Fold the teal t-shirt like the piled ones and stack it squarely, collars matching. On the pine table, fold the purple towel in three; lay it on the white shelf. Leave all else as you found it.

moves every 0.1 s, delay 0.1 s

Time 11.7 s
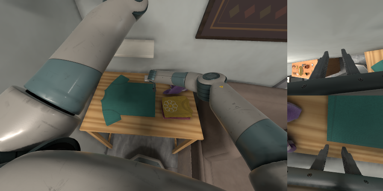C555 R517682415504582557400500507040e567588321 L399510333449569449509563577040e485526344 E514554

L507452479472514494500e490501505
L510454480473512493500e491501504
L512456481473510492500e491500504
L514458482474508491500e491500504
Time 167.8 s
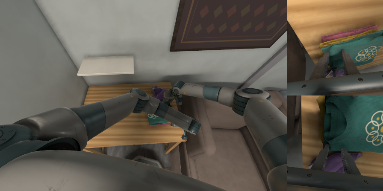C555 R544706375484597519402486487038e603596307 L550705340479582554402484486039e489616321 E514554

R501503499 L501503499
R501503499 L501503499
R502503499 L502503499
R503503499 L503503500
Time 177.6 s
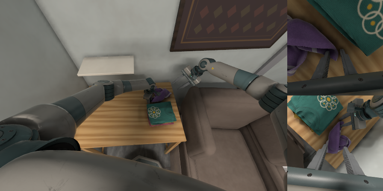C555 R560665388457589516437457565050e621583301 L511718389505600508453509412028e446615337 E514554

L500502501500500500495
L500502502
L500502502500500501495
L501502502
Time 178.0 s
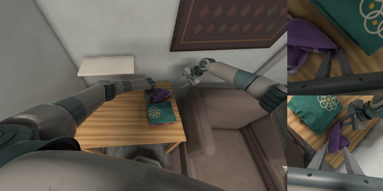C555 R560664389457589516437457565050e621583301 L512718390505600508453510412017e447614337 E514554

L500502502499500501496
L500502502
L500502502499500500496
L500503502
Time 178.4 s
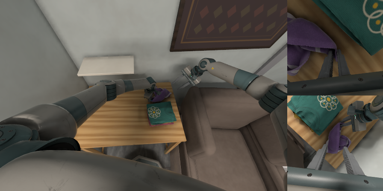C555 R560665389457589516437457565050e621583301 L512718391504600508453509412008e449614337 E514554

L500503501500500500497
hold
hold
hold
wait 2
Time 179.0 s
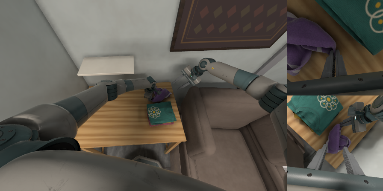C555 R560664389457589516437457565050e621583301 L513718392505600508453509412004e450614337 E514554

hold
hold
hold
L499503499
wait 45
L498492500502499501500
L498480501504498500500
L497469503505497500500e480487511
L497463502506497499500e477484512
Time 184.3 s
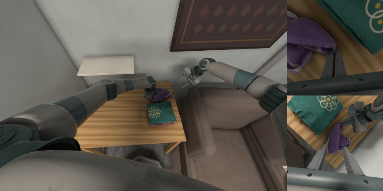C555 R559665388456589516437457565050e621583301 L512715392504599510454511412004e446612338 E514554

L497461502507497498500
L496462501509497497500
L495462501510497496500
L495461501511497495500
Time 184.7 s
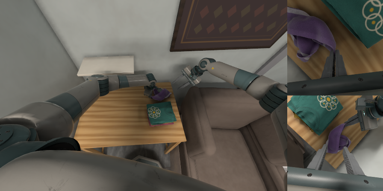C555 R560664388457589516437457565050e621583301 L511703393506598519457520412004e435608341 E514554

L494461501511497495500
L494461501511497495500e472489503
L493460501511496495500e474488503
L492460501511496495500
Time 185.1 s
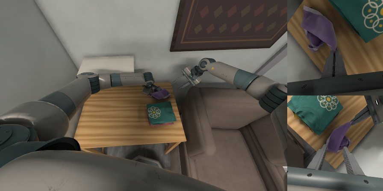C555 R560665388457589516437457565050e621583301 L510690393510594532462534414004e425604342 E514554

L491460500511497495500
L491462500510497495500
L494472500507498497500
hold
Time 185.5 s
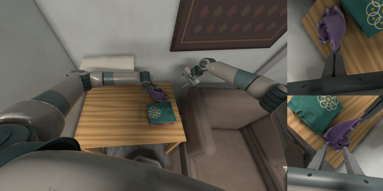C555 R560664388457589516437457565050e621583301 L507677394514589544468546417004e416602342 E514554

L499494499
hold
hold
hold
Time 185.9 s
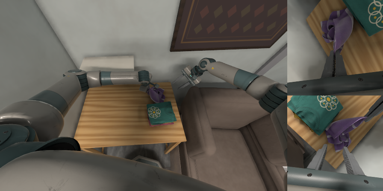C555 R560664388457589516437457565050e621583301 L507675394514588545468548418004e416601342 E514554

hold
hold
Le502512494
Le502524487
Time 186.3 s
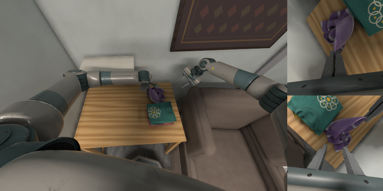C555 R560664388457589516437457565050e621583301 L507674394514588546468548418004e416602341 E514554

Le504534481
Le506538477
Le508539475
Le511538474
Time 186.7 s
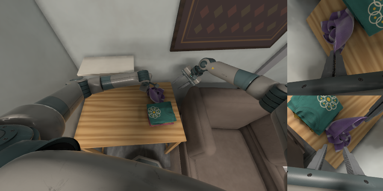C555 R560664388457589516437457565050e621583301 L507674394514588545468547418004e417614334 E514554

Le514537473
Le516536473
Le519535472
Le522534472
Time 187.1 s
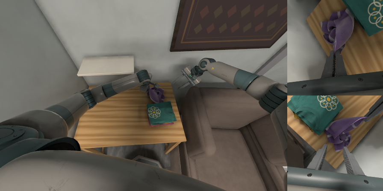C555 R560664388457589516437457565050e621583301 L507674394514588545468547418004e421626325 E514554

L500499499e524532471
Le527530471
Le530528470
Le532526470
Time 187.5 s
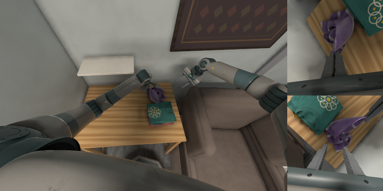C555 R560664388457589516437457565050e621583301 L507674394515588545468547418004e430636315 E514554

L499500499501499500500e532523472
Le523515481
hold
hold
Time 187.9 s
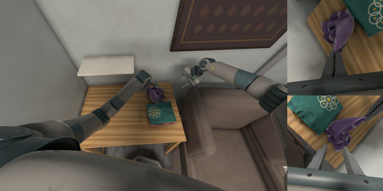C555 R560664388456589516437457565050e621583301 L507675394514588546468548418004e437642308 E514554

R499499499
hold
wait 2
L499487504502498498500
L498475510505495497500
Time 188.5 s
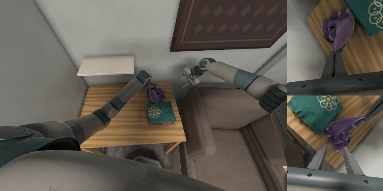C555 R560664388457589516437457565050e621583301 L507674394514587546469548418004e437642308 E514554

L498465514506493496500
L498462514507493496500
L499461513507493496500
L499461510507493496500e506495508
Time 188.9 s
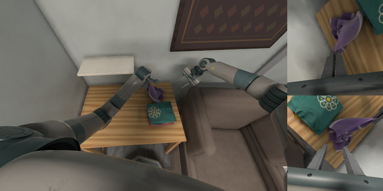C555 R560664388457589516437457565050e621583301 L506664398514584553477555420004e439642309 E514554

L499462507507492495500e506495507
L499461505507492495500
L499461502508493496500
L498461500508494496500
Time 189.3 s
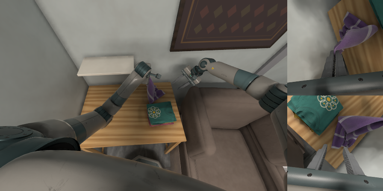C555 R560664388457589516437457565050e621583301 L506650401514578561488563423004e441640311 E514554

L496461498508495496500
L494461497508496496500e500497505
L492461496508496497500e498496506
L490460495508496497500e498496506
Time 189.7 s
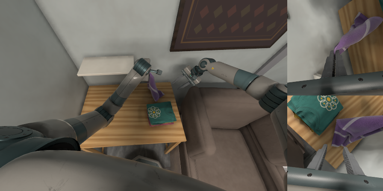C555 R560664388456589516437457565050e621583301 L505637401513571569494570429004e441640312 E514554

L489460493507496496500e499497504
L488460491508496496500e499497503
L487460489508495496500e499497503
L488462488507496497500
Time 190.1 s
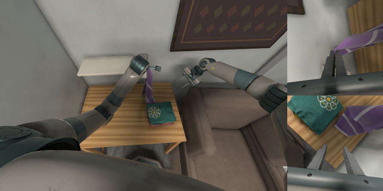C555 R560664388457589516437457565050e621583301 L501624398513564575501576435004e441639313 E514554

L491473490505497498500
L495485494
hold
hold
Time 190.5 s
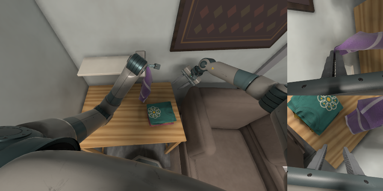C555 R560665388457589516437457565050e621583301 L499617396512561578504579438004e441639314 E514554

hold
hold
hold
hold
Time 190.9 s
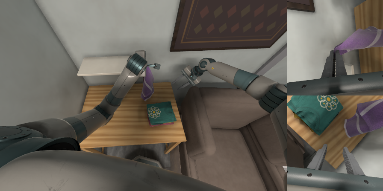C555 R560665388457589516437457565050e621583301 L499617396512561578504579438004e441638314 E514554

hold
hold
hold
hold
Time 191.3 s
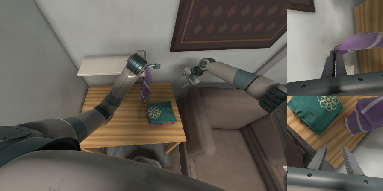C555 R560665388457589516437457565050e621583301 L499617396512561578504579438004e441638314 E514554

hold
hold
hold
hold
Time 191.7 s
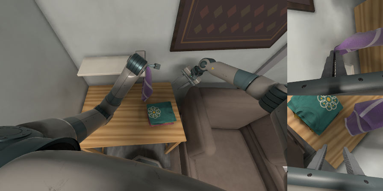C555 R560665388457589516437457565050e621583301 L499617396512561578504579438004e441638314 E514554

hold
hold
hold
hold
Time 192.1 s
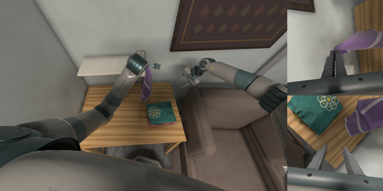C555 R560665388457589516437457565050e621583301 L499617396512561578504579438004e441638314 E514554

hold
hold
hold
hold
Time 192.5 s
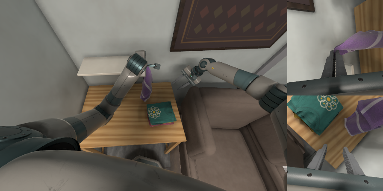C555 R560665388457589516437457565050e621583301 L499617396512561578504579438004e441638314 E514554

hold
hold
hold
hold
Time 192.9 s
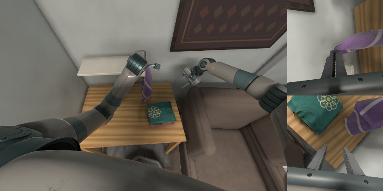C555 R560665388457589516437457565050e621583301 L499617396512561578504579438004e441638314 E514554

hold
hold
hold
hold
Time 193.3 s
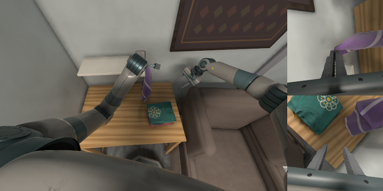C555 R560665388457589516437457565050e621583301 L499617396512561578504579438004e441638314 E514554

hold
hold
hold
hold
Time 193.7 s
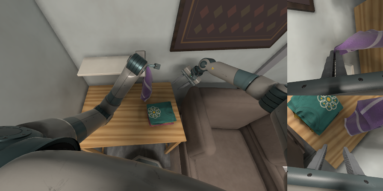C555 R560665388457589516437457565050e621583301 L499617396512561578504579438004e441638314 E514554

hold
hold
hold
hold
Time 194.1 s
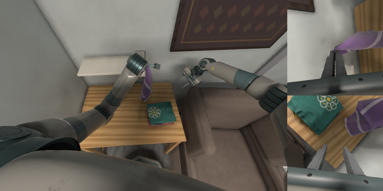C555 R560665388457589516437457565050e621583301 L499617396512561578504579438004e441638314 E514554

hold
hold
hold
hold
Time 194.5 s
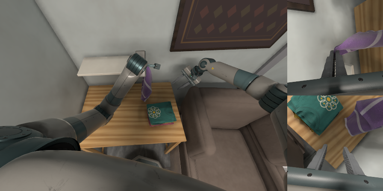C555 R560665388457589516437457565050e621583301 L499617396512561578504579438004e441638314 E514554

hold
hold
hold
hold
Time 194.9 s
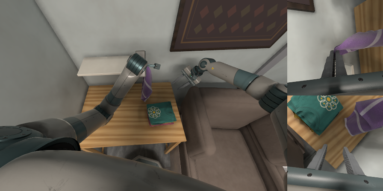C555 R560665388457589516437457565050e621583301 L499617396512561578504579438004e441638314 E514554

hold
hold
hold
hold
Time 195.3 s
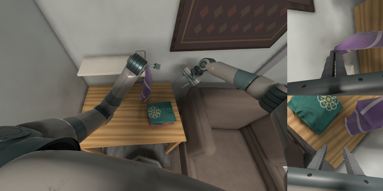C555 R560665388457589516437457565050e621583301 L499617396512561578504579438004e441638314 E514554

R498494493498502503500 L497497497500505499500
R496488487496504506497 L495495495500511499500
R495484483494506509500 L494494494501515499500
R493483482493506510500 L494494493501516500500
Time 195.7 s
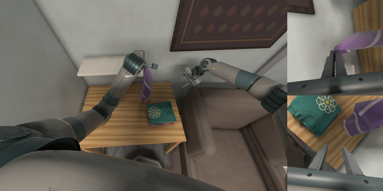C555 R559662385452587515442457569047e623583299 L498616395520561577498579438004e436639313 E514554

R492484482493506510500 L494495493500517500500e468496502
R491484483493506509500 L493495494500517500500
R490485484493506509500 L493495494500517500500
R489485483493506510497 L493495494500517499500
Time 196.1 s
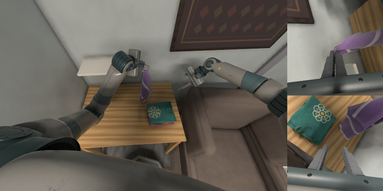C555 R556657380444582512452457577047e627583296 L496615393534561572486579440004e426637313 E514554

R488486484493506510500 L494495493500517500500
R487486484493507510500 L494495493500517500500
R486487485493507510500 L494496493500517500500
R486488486493507510500 L493497494500517499500
